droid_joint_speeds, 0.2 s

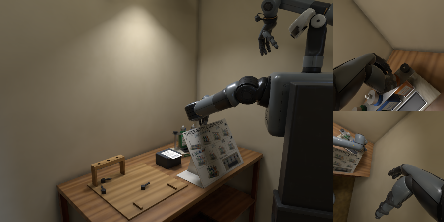R joints 143 30 -81 62 -69 104 -149, 385 117 691, -6 -39 -92, 89 39 -23, 96, tips 17 -13 122, 29 106 123, 6 107 125, -18 107 121. L joints 19 61 -25 89 34 -61 53, 620 482 182, 0 2 -100, -89 -47 0, 26, tips 24 -25 123, 25 -67 124, 6 -67 124, -14 -43 56. Torso joints 792. Base. Camera -967 268 653, 93 29 -23, 29 -96 -1

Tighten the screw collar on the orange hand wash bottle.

[0.00, 0.02, 0.01, 0.03, 0.00, 0.00, 0.01, 0.00, 0.000, 0.000, 0.000, 0.000, 0.000, 0.000, 0.000, 0.000, 0.000, 0.000, 0.000, 0.000, 0.01, -0.02, 0.00, 0.03, -0.09, -0.14, 0.17, 0.72, 0.009, 0.054, 0.011, 0.000, -0.020, 0.005, 0.000, -0.026, 0.005, 0.000, 0.000, 0.000, 0.000, 0.000, 0.000, 0.00]
